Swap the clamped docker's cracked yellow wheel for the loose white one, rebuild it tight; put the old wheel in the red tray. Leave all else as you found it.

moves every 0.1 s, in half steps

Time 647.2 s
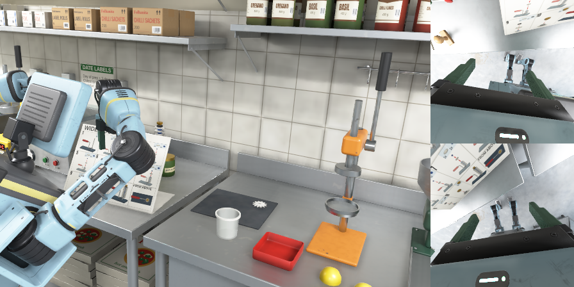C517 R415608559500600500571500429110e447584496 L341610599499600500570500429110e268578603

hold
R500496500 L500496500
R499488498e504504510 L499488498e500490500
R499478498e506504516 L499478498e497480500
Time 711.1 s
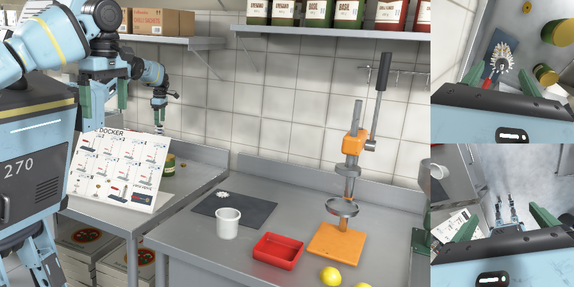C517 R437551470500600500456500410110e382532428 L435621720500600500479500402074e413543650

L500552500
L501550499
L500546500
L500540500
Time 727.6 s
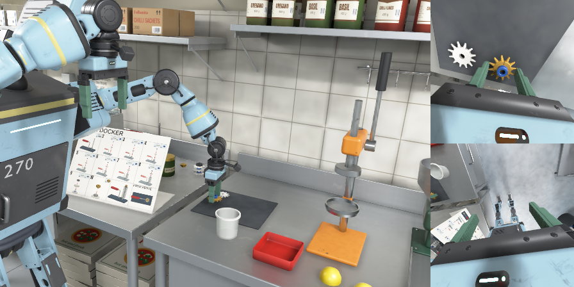C517 R437551470500600500456500410110e382532428 L506664594500600500463500407056e457550598

L501508501
L504516501
L504520501
L501518501
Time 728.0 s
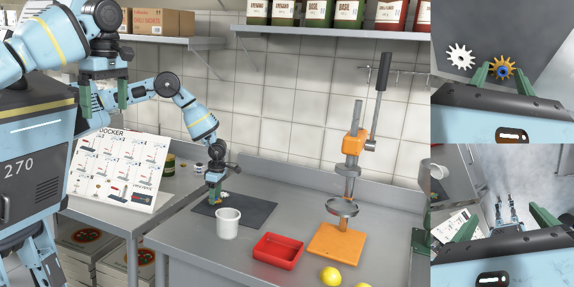C517 R437551470500600500456500410110e382532428 L507666594499600500463500407056e458552597

L500514500
L500510500
hold
L500502500
hold
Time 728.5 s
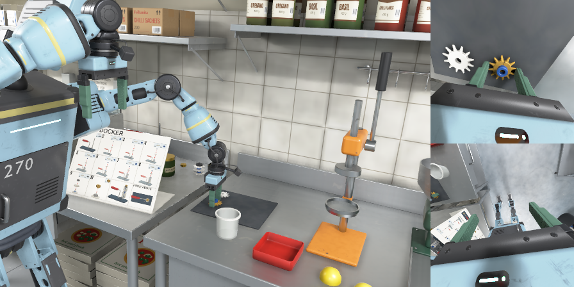C517 R437551470500600500456500410110e382532428 L507669594500600500463500407056e458554597

hold
L500502500500500500511
hold
hold
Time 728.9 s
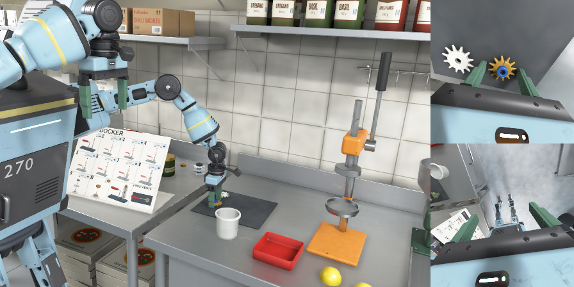C517 R437551470500600500456500410110e382532428 L507669594500600500463500407067e458554597

hold
L500496500
L500492500
L500490500
L500488500
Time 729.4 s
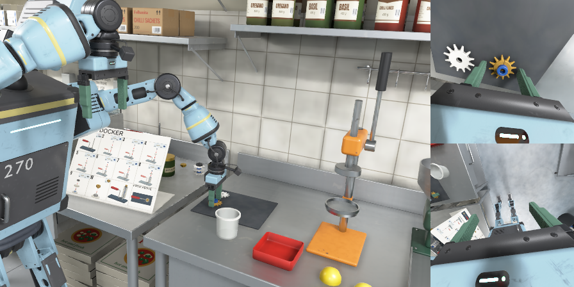C517 R437551470500600500456500410110e382532428 L507668594500600500463500407067e458553597

L500490500
hold
hold
L500502500500500500460
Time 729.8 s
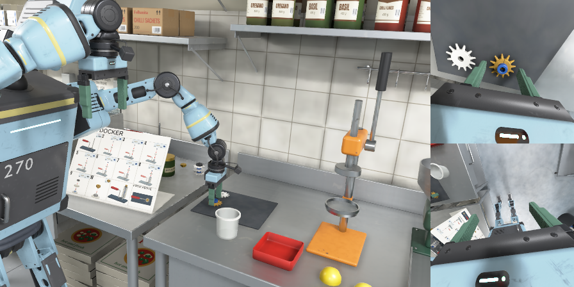C517 R437551470500600500456500410110e382532428 L507667594500600500463500407067e458552597

L500500500500500500460
L500500500500500500460
L500500500500500500460
L500500500500500500469
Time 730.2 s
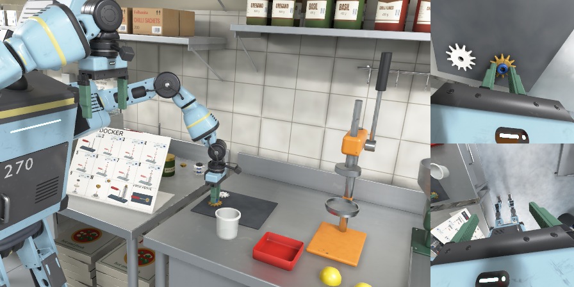C517 R437551470500600500456500410110e382532428 L507667594500600500463500407027e458552597

hold
hold
hold
hold
hold
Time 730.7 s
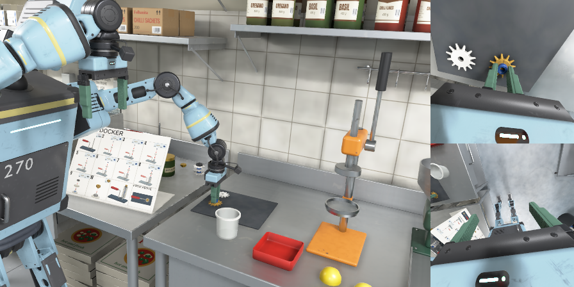C517 R437551470500600500456500410110e382532428 L507667594500600500463500407020e458552597

L500486500
L503472503
L511466526
L521472553501500499500
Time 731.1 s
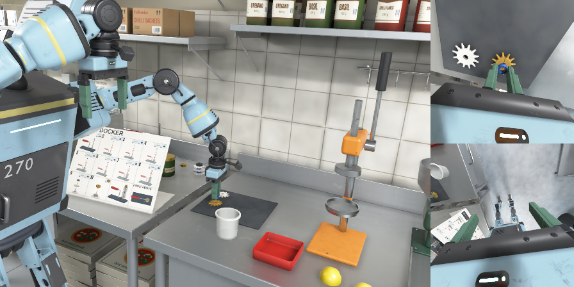C517 R437551469500600500456500410110e382532428 L508662596500600500463500407020e456549599

L530484574
L535494581
L526500564
L517500540
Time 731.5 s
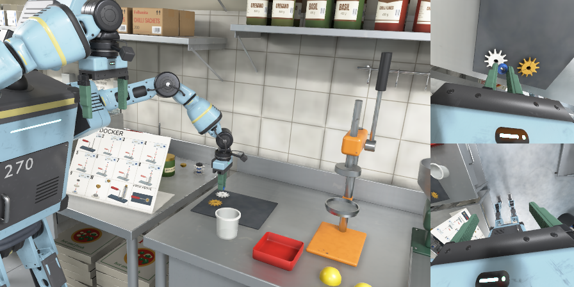C517 R437551470500600500456500410110e382532428 L514660611500600500463500407020e456554607

L507500518
hold
L500500500
hold
hold
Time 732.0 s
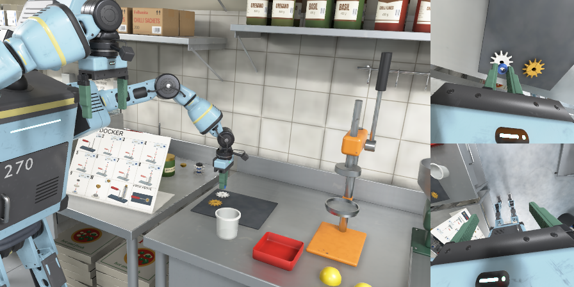C517 R437551470500600500456500410110e382532428 L515660613501600500463500407020e456555608

L500512500
L499524501
L500528503
L501524501
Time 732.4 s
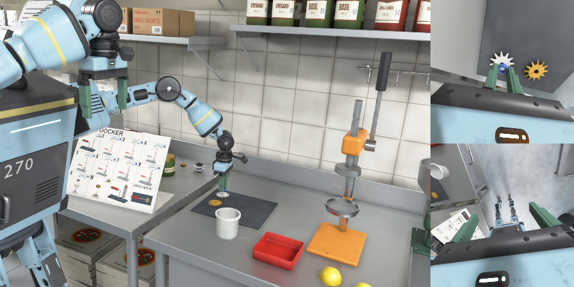C517 R437551470500600500456500410110e382532428 L515664614500600500463500407020e457558608

L500520500
L499514501
hold
L500502500
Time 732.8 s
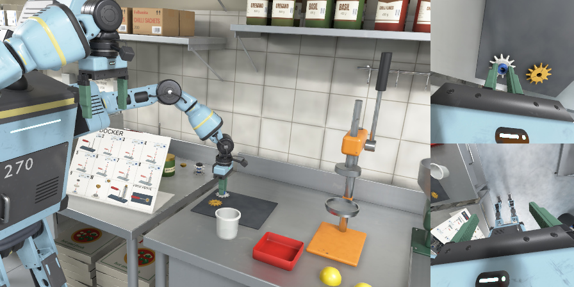C517 R437551470500600500456500410110e382532428 L515667614501600500463500407020e457561608

hold
hold
L500502500500500500540
L500502500500500500540
L500500500500500500540
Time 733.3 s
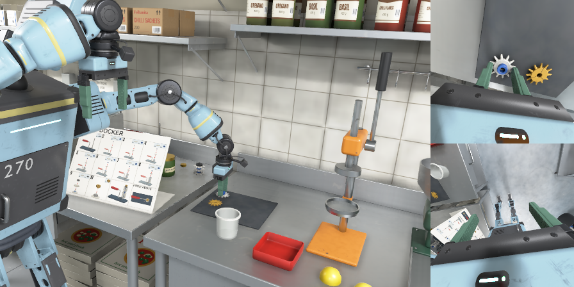C517 R437551470500600500456500410110e382532428 L515667614501600500463500407047e457561608

L500498500500500500534
hold
hold
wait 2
L500504500
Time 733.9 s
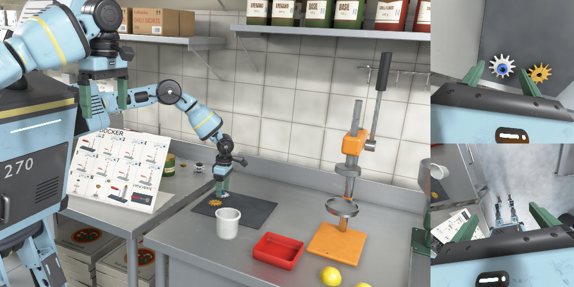C517 R437551470500600500456500410110e382532428 L515667614500600500463500407074e457560608

L500506500500498500500
L500510500499498501500
L501510499
L500508500
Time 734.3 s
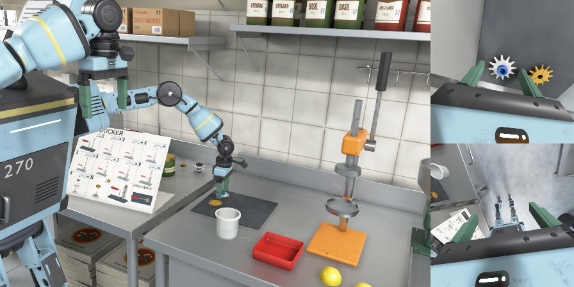C517 R437551470500600500456500410110e382532428 L515669614500600500464500407074e458562608

hold
L500500500500498500500
L500500500500498500460
L500502500500500500460
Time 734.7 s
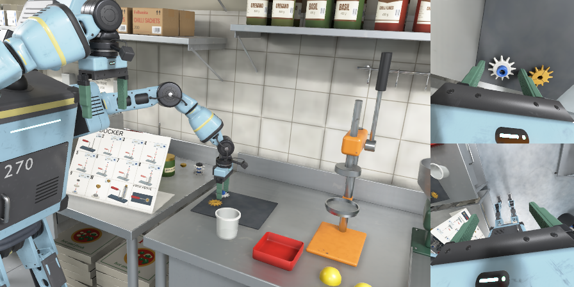C517 R437551470500600500456500410110e382532428 L515669614500600500465500406066e458563607

L500502500500500500460
L500500500500500500490
L499500501500500500490
L500500500500500500490
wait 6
